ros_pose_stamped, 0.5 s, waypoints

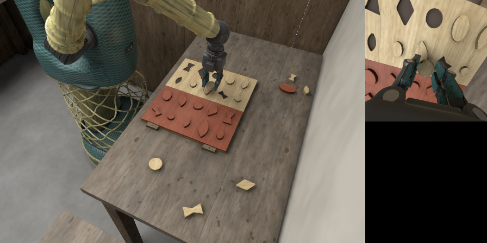R 626 -23 77, 0 -1 -100, 100 4 0, 38. Base. Camera 906 -813 852, -29 55 -78, 88 47 0
pose: {position: {x: 0.6261, y: -0.0231, z: 0.0766}, orientation: {x: 0.691, y: 0.723, z: -0.003, w: 0.002}}
gripper: {position: 0.0378}
base: {forward: 0.0000, left: 0.0000, turn_left: 0.000}

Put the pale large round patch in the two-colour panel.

pose: {position: {x: 0.6107, y: 0.0705, z: 0.0626}, orientation: {x: 0.687, y: 0.727, z: 0.003, w: 0.000}}
gripper: {position: 0.0004}
base: {forward: 0.0002, left: 0.0000, turn_left: 0.000}
